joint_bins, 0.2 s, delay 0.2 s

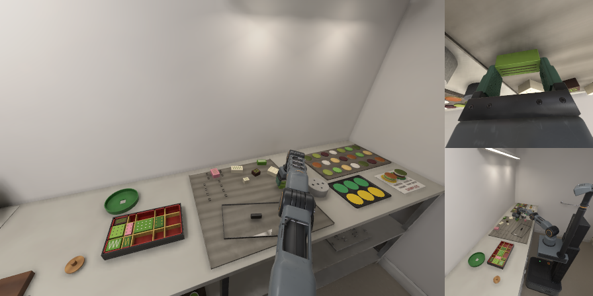R joints 40 74 27 5 70 -30, 590 -421 43, 17 -4 -98, 19 98 0, 71. Torso joints 490. Base. Head -18 31. Camera 26 138 691, 81 -27 -51, -31 -95 0

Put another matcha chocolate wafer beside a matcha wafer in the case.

128 123 130 128 131 128 185 128 128 128 128 128 128
